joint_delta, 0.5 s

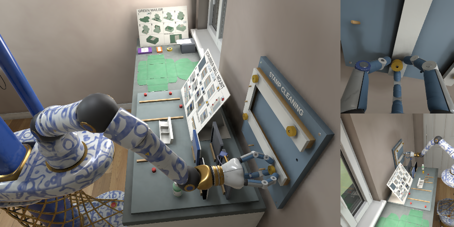R joints 35 53 13 93 -33 -55 25, 767 -213 224, 100 1 0, 0 -28 96, 33, tips 0 -25 146, 21 12 147, -21 12 146. Torso joints 590. Base. Camera 460 -555 801, 3 74 -67, 100 -8 -4

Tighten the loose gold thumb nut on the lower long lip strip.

R503501506502506501508491t500505500i495497499m503498500 B500500500
